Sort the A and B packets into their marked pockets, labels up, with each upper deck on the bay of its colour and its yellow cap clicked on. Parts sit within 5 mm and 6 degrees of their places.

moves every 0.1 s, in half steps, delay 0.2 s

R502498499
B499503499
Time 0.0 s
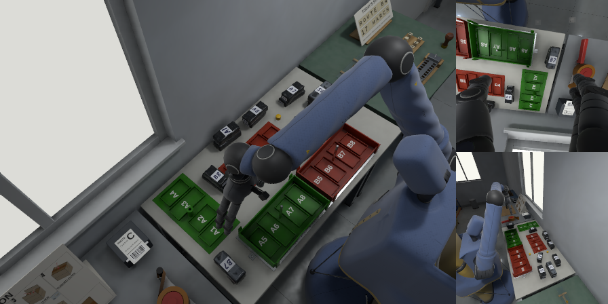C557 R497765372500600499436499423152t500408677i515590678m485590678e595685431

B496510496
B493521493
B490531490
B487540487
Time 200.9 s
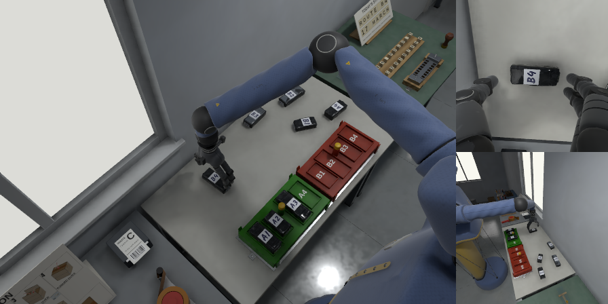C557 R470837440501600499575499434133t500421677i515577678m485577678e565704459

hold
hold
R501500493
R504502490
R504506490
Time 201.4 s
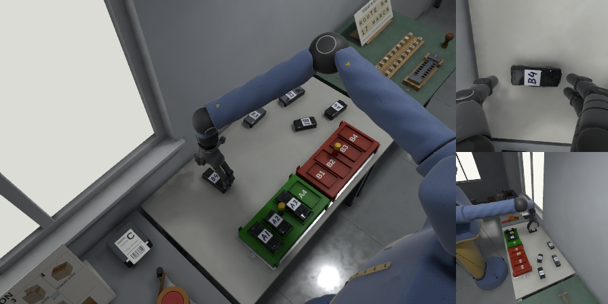C557 R469837440500600500575500434133t500421677i515577678m485577678e565704459

R504512490
R503522492500502500500
R503528494
R501530496
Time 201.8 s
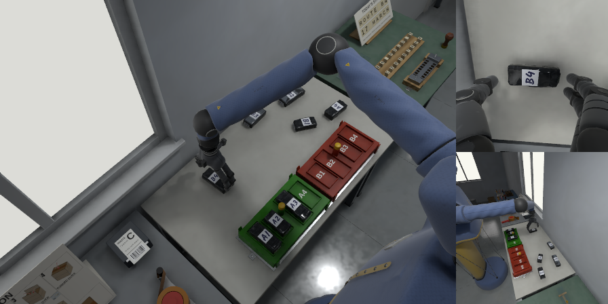C557 R470839439500600500575500434133t500421677i515577678m485577678e565705459

R500526497t500504500i500496500m500496500
R500518497t500512500i500488500m500488500
R501512499t500508500i500499500m500499500
R501506499t500501501i500499501m500499501
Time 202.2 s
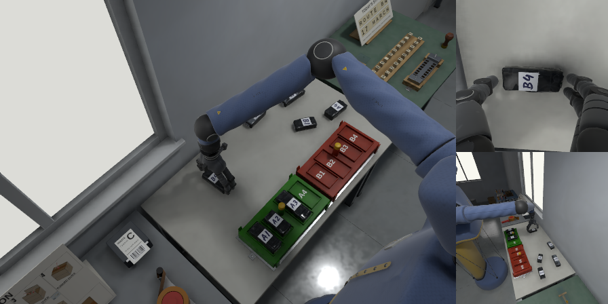C557 R470846438500600500574500433128t500424677i515574678m485575678e564710459

R501504499t500504501i500497501m500496501
R499504499t500507501i500492501m500492501
R499500499t500508501
R504490499t500510501i500492501m500492501
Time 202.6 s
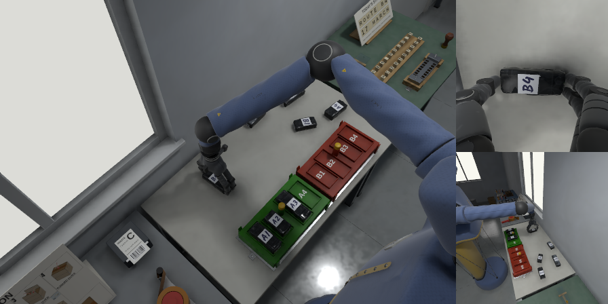C557 R471848438500600500574500433123t500427677i515573679m485573678e564711459

R516482501
R537472508i500492501m500492501
R561468513e552472530
R586462521
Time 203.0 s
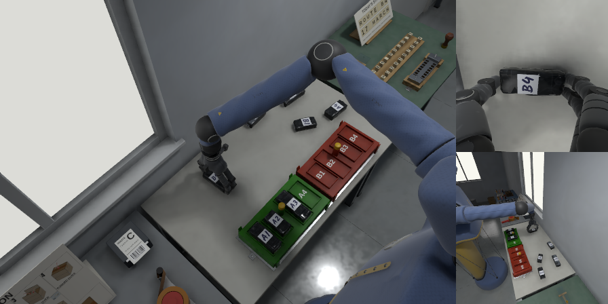C557 R472847439500600500574500433120t500428677i515571678m485571678e566710460

R603456524
R612456527
R610458528500502497500e603470538
R612460527e603470532
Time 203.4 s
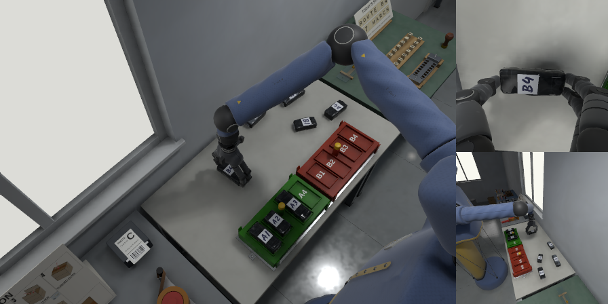C557 R493838444499600500574501433120t500428677i515571678m485571678e589701471

R610458528e606466527
R610460528e612472524
R612460527e616476520
R610460528499502499500e615480512
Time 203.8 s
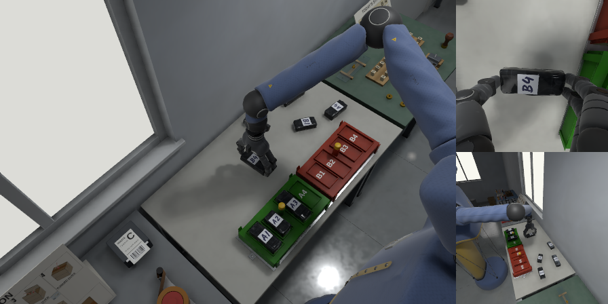C557 R514831450499600501574501433120t500428677i515571678m485571678e607695476

R612460527e617480507
R612458527e620480501
R612458527e623484495
R613460528e626488490
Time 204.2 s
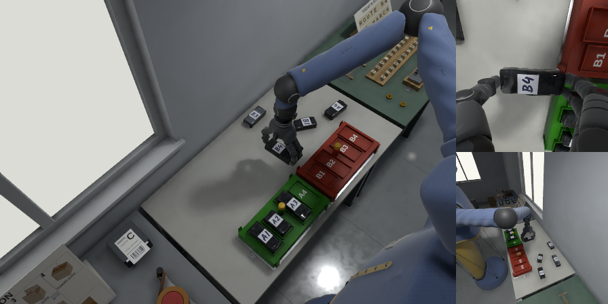C557 R539823456499600500573501432120t500428677i515571678m485571678e634689479

R612460529500502497500
R610458528
R610460528
R612462529e627504466
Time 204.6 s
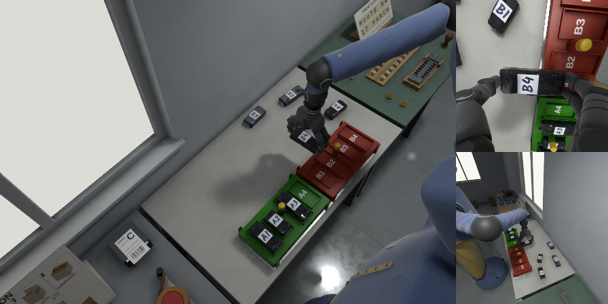C557 R567813463499600500573500431120t500428677i515571678m485571678e669686475

R613466528501502499500e626508459
R610476528
R605490525
R592508524
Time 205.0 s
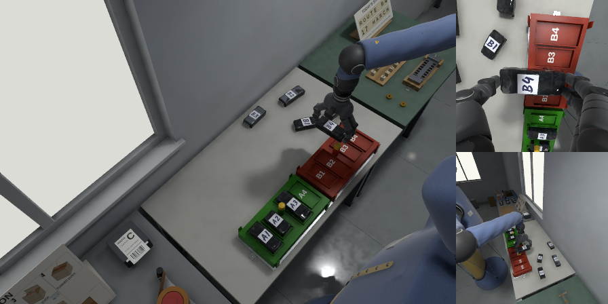C557 R592806470499600500572501431120t500428677i515571678m485571678e698689466

R579526520
R562546517e549534476
R548562511e530526484
R528570506e514528494
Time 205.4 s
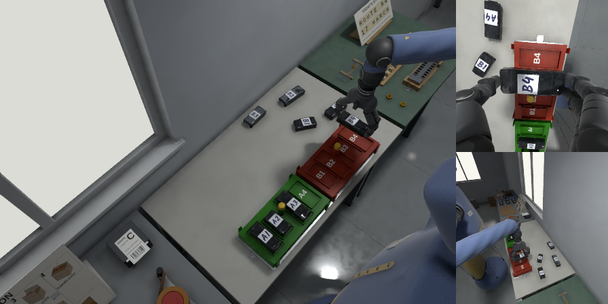C557 R611810475499600500572501431120t500428677i515571678m485571678e715698459

R516570501
R507554499
R501530499
R500510497
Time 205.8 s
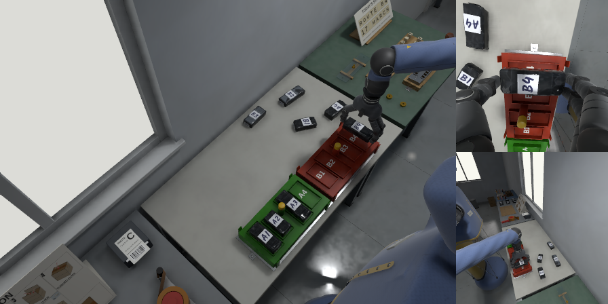C557 R617824476500600500572500431120t500428677i515571678m485571678e716702459

hold
hold
hold
R499496499
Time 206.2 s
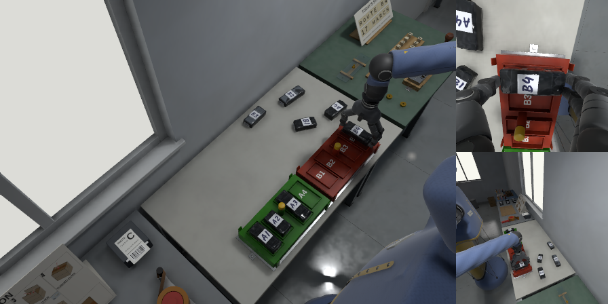C557 R618829476500600500572500431120t500428677i515571678m485571678e716703459

hold
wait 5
R500494497
hold
hold
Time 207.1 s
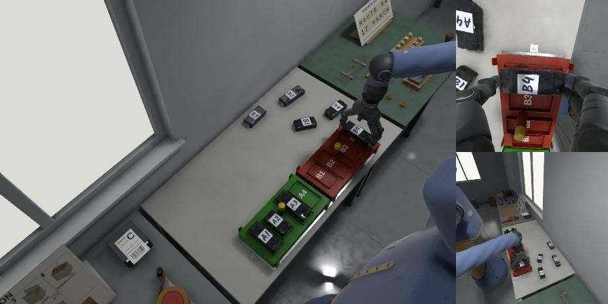C557 R617829476500600500572500431120t500428677i515571678m485571678e715703459

hold
R499498496
R497502494499502499500
R497504494
R497506494500500500500
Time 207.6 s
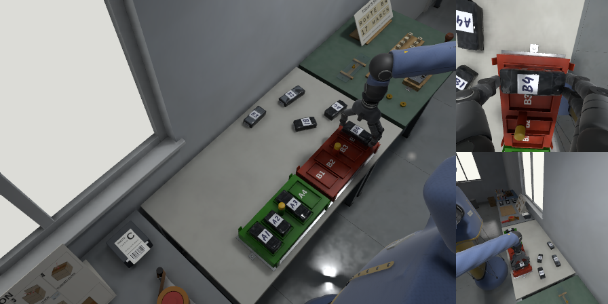C557 R617829476500600500572500430120t500428677i515571678m485571678e715703459

R499506496e504516499
R500506497e504518499
R501506496e504514499
R499504496e504516499
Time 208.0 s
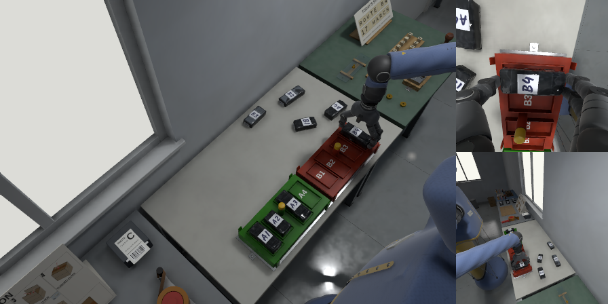C557 R617831476500600500572500430120t500428677i515571678m485571678e714705460

R499506496
R500506497
R499504499t500505501i500496501m500496501
Rt500499500i500500501m500500501
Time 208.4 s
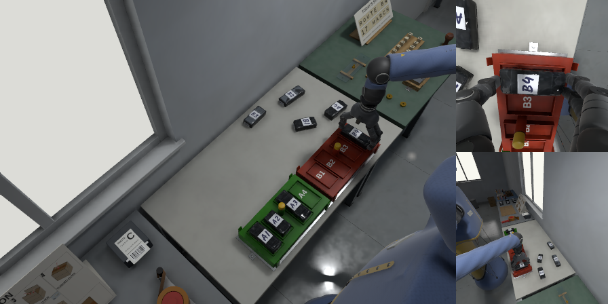C557 R617833476500600500572499430120t500428677i515571678m485571678e714707460

Rt500498500i500502500m500502500
Rt500498500i500502500m500502500
hold
hold
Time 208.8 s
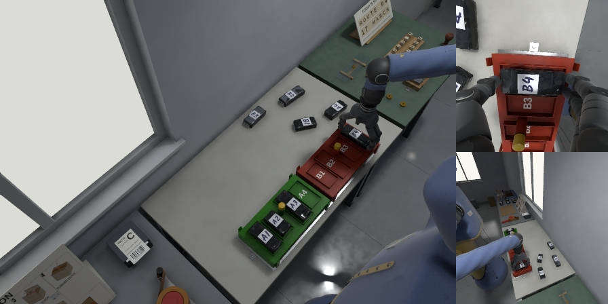C557 R617834476500600500572500430124t500426677i515573679m485573679e714707460

Rt500499500
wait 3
R500484497t500494499i500506499m500506499
R500472497
R497462500500502500500m500505500
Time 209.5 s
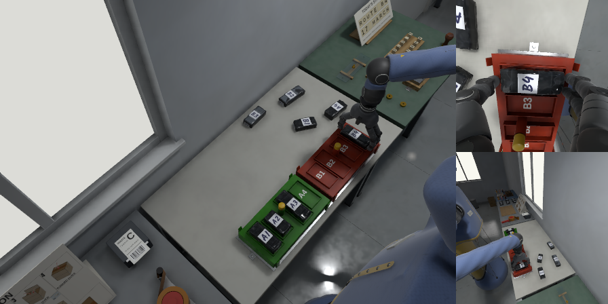C557 R617833476500600500572500430129t500424677i515575679m485575678e715707460

R490458507500508500500i500502500
R477466526500518500500
R461478545500530500500
R444488565500546500500e435482534
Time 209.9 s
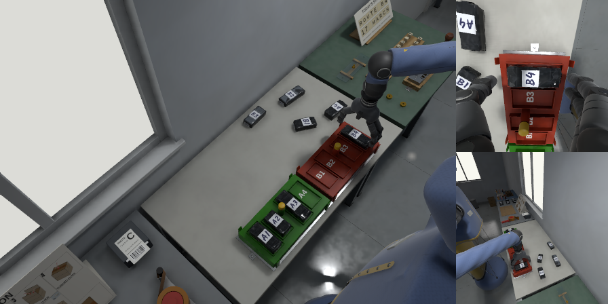C557 R616826477500600500568500427138t500419676i515580678m485580678e715706459

R434494581500556500500e425482538
R428498586500560500500e415488540
R428502586503560500500e415494537
R428506586503560500500e415502534
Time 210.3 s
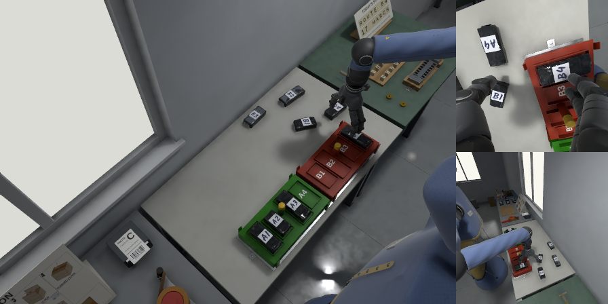C557 R603824494500600499538499407139t500419676i515580678m485580678e702702466

R428508586501560501500e408508533
R425508589503562500500e408510530
R427510588503560500500e402516527
R427510588503560500500e397522524
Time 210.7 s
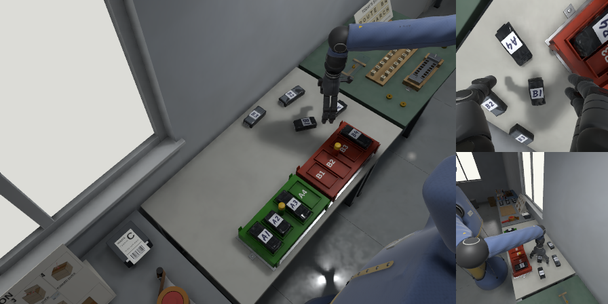C557 R585827516500600499486499401139t500419676i515580678m485580678e677701476

R428512586503560500500e395526520
R429516585504560501500e391532516
R432520582504558501500
R444520568503548500500
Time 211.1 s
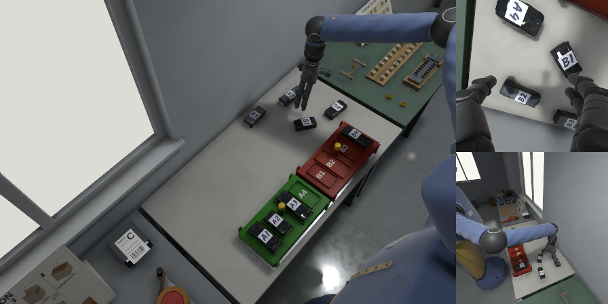C557 R569831536500600498443499418139t500419676i515580678m485580678e653706480

R458524551503536500500
R476522530503522500500
R492514511503510500500
R499506501
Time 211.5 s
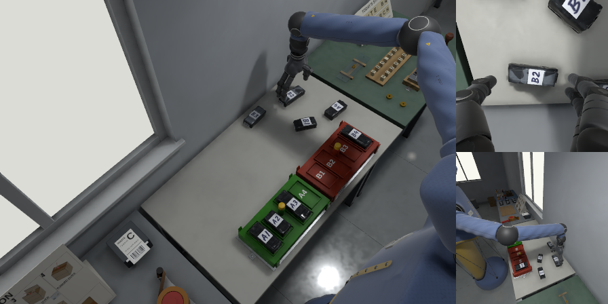C557 R559836549500600498422499437139t500419676i515580678m485580678e637713481

hold
hold
hold
hold
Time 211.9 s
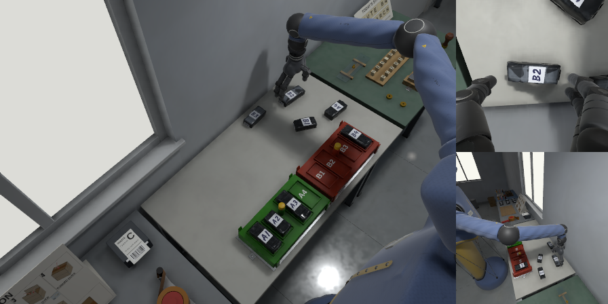C557 R559837549500600499421500438139t500419676i515580678m485580678e636714481

hold
R501504493
R501512490503502500500
R503522489
R503528492
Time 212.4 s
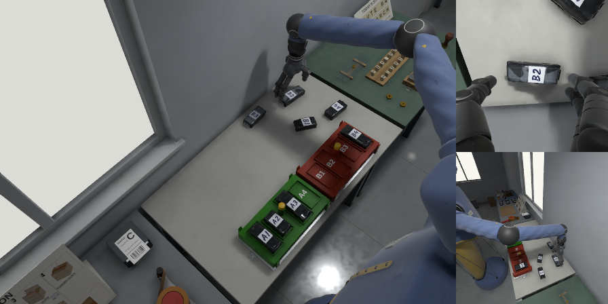C557 R559839549500600500421500438139t500419676i515580678m485580678e637715481

R501530493
R500524494t500506501i500496500m500496500
R500518497t500512501i500488500m500489500
R500512497t500511500m500489500
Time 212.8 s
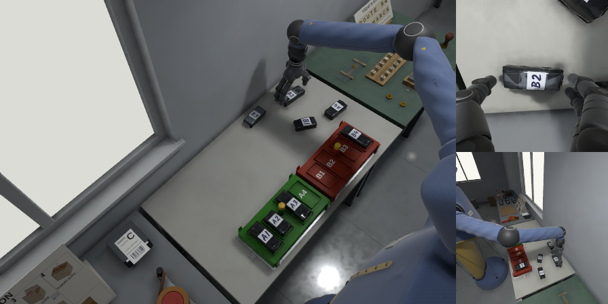C557 R560845548500600500421500439138t500419676i515580678m485580678e636718481

R500504497t500500501i500500501m500501500
R501502496t500504501i500499501m500500501
Rt500509502i500495502m500496502
Rm500494502
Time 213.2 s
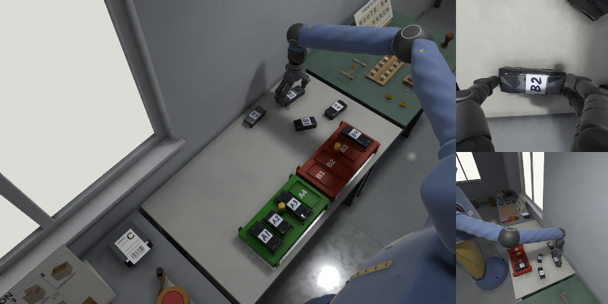C557 R560848547500600500421500439128t500424677i515575678m485575678e636720481

R500486497t500510501i500491501m500492501
R501474493500498500500i500491501m500492501e496486499
R506462475500490500500
R514458449500478500500
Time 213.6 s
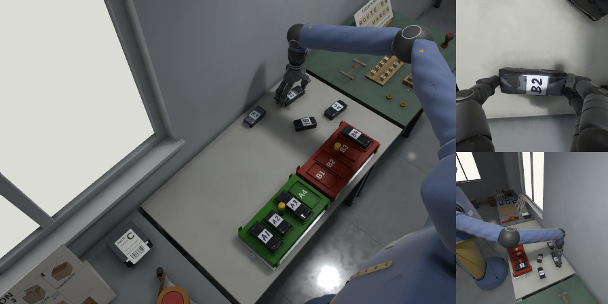C557 R560847547500600500421500439125t500426677i515574678m485574679e637718481

R525452424500464500500
R529448402500452500500
R531446392499448499500
R532448388499446499500e569464490
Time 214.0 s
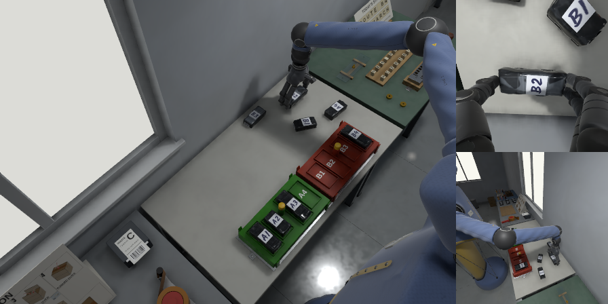C557 R563838535500600501435501424125t500426677i515574678m485574679e652710481

R534450387499446499500e562466489
R534452387496446499500e561472487
R532452385496444499500e559476486
R534454387497446497500e557480486
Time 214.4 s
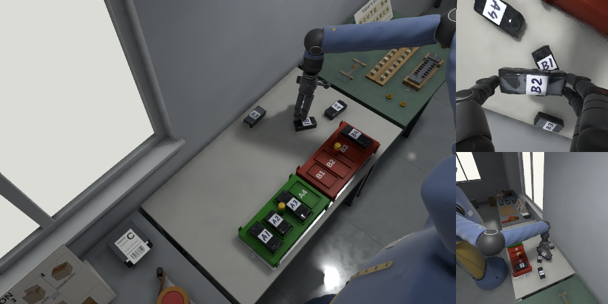C557 R570827511500600502471502404125t500426677i515574678m485574679e668701478

R534452387497446497500e551478486
R532452385497444497500
R532454385497444497500
R534458384499444499500
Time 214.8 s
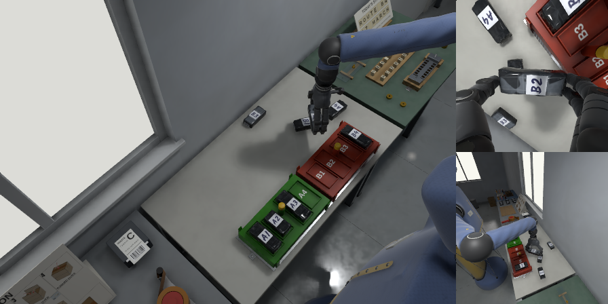C557 R577819489499600502507502400125t500426677i515574678m485574679e678697475

R532466385499446499500e532488487
R532478388497446497500e524488490
R525494407497454497500
R521512425496464499500
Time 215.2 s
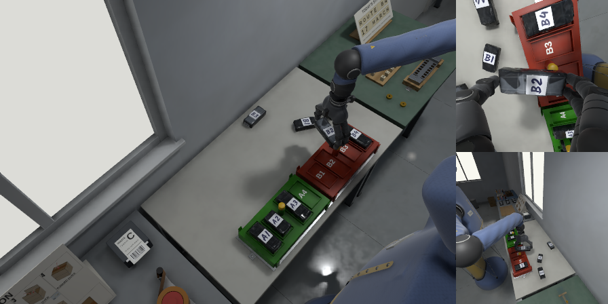C557 R585810461499600502552502415125t500426677i515574678m485574679e687693472

R513530450496478499500
R507548470499488499500
R503564486499494499500e487530507
R500570494e487532507
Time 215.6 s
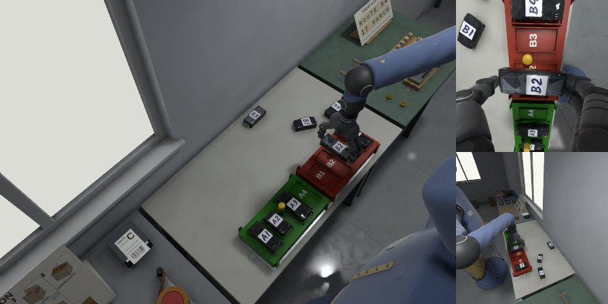C557 R589814447500600501571501429125t500426677i515574678m485574679e687697472

R500554497
R500530497
R501512496
hold
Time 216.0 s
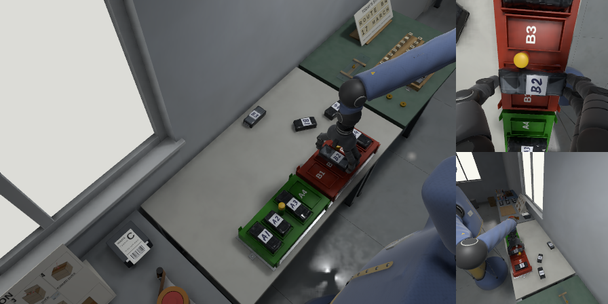C557 R589828447501600500572500430125t500426677i515574678m485574679e683703474

hold
hold
hold
R497498497
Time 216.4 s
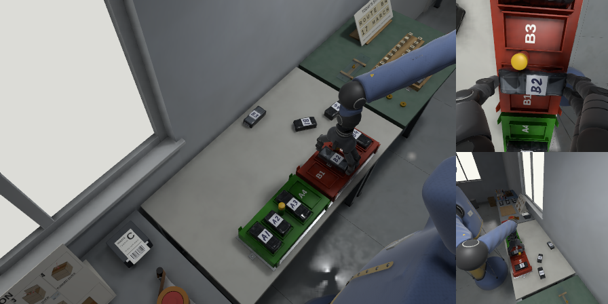C557 R589829446500600500572500430125t500426677i515574678m485574679e684703474

R497502497
R497506497
R499508496
R500508497
R500508497
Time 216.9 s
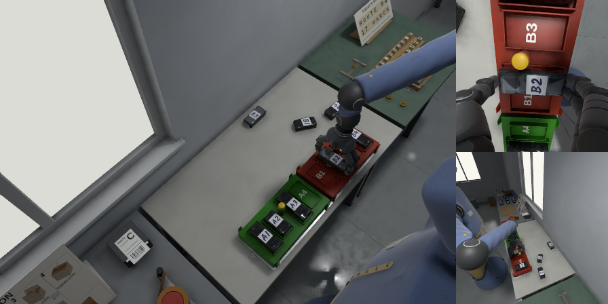C557 R589830447500600500572500430125t500426677i515574678m485574679e683704474

R500508497
R499506499
R499504499t500505501i500496501m500497501
Rt500501500i500500501m500500501
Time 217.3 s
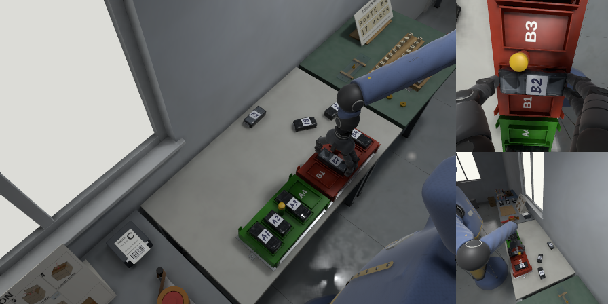C557 R589833446500600500572500430125t500426677i515574678m485574679e682705475

R499498496t500498500i500502500m500502500
Rt500497500i500502500m500502500
Rt500498500
hold
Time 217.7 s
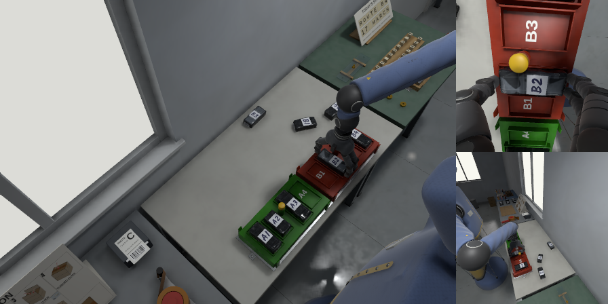C557 R589834447500600500572500430128t500425677i515576679m485576679e682705475

hold
hold
R500484497
R499468499
R494460503500504500500t500499500m500499500e513480496
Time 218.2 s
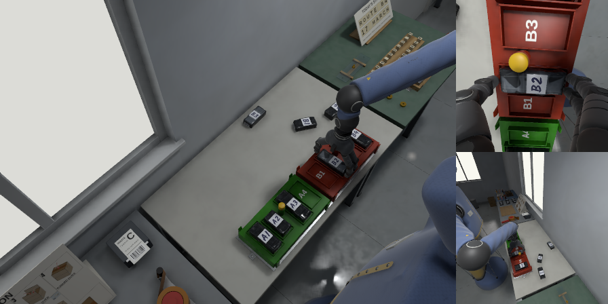C557 R589833446500600500572500430131t500423677i515576678m485577679e682705474

R487460510500508500500t500504500i500497500m500498499e506480497
R468468530499520501500t500505500i500496500m500497499e493484501
R446478551499532501500m500497500e473490507
R424488571499542501500i500496500m500496500e455494514
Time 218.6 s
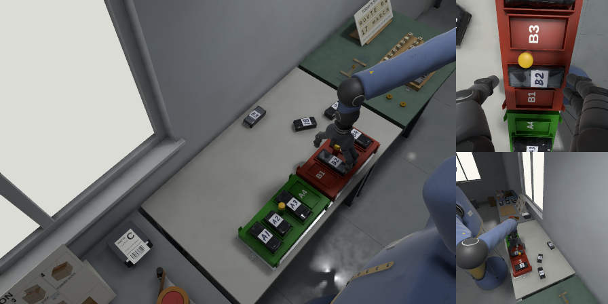C557 R585825450499600500566500425126t500426677i515574678m485574678e682701474

R414496581500550503500t500501500i500496500m500496500e441500514
R411500584500552503500t500498500i500501500m500501500e435502514
R411504584501552504500t500502500i500498500m500498500e435510514
R410504585501552504500t500501500i500499500e435514514
